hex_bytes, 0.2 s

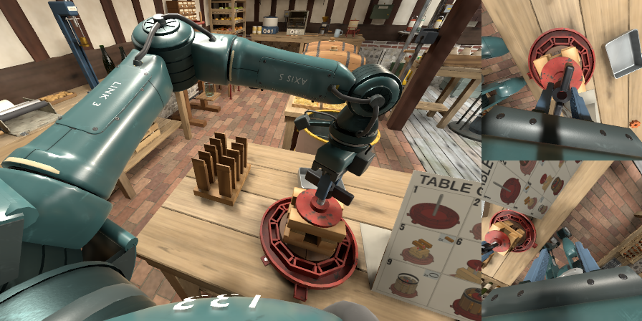R 347 162 31, 0 100 -1, 56 -1 -83, 52. L 185 305 269, 0 100 -1, 76 0 65, 31. Base. Head 29 40. Camera 530, 0 64 76, 100 0 0

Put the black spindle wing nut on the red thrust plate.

8008008008008008008768017FE87F800800800FFF800800800800800
